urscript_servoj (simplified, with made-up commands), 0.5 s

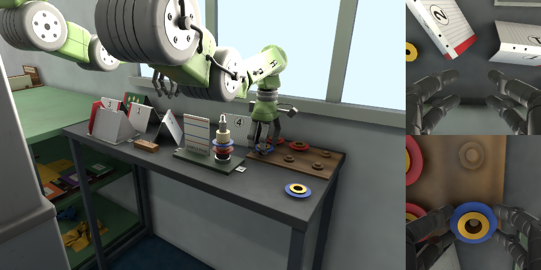R joints -8 0 47 46 143 114 -33, 537 -137 25, 1 0 -100, -100 -6 -1, 46, tips 19 -31 146, 18 31 146, -18 31 147, -18 -31 146. L joints 10 1 53 57 57 -144 -40, 533 279 134, -1 0 -100, -7 100 0, 34, tips 19 25 147, 18 -25 146, -18 -25 147, -18 25 147. Torso joints 815. Base. Camera -160 -495 384, 70 61 -38, 65 -76 -3
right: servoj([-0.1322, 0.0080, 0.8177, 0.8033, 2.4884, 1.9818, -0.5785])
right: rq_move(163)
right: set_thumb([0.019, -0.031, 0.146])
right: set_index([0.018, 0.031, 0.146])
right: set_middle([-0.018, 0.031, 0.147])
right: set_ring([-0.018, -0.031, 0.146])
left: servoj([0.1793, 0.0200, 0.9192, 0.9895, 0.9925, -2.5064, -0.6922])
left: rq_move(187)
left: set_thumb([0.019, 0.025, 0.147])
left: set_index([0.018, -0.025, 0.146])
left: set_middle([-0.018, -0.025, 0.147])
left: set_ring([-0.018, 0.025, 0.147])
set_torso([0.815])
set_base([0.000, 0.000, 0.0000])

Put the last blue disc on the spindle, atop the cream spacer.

right: servoj([-0.1471, -0.0915, 1.0216, 0.8514, 2.3542, 2.2154, -0.6978])
right: rq_move(193)
right: set_thumb([0.018, -0.026, 0.145])
right: set_index([0.018, 0.023, 0.145])
right: set_middle([-0.018, 0.023, 0.145])
right: set_ring([-0.018, -0.023, 0.145])
left: servoj([0.1797, 0.0178, 0.9205, 0.9910, 0.9931, -2.5070, -0.6920])
left: set_middle([-0.018, -0.024, 0.146])
set_base([0.000, 0.000, -0.0001])
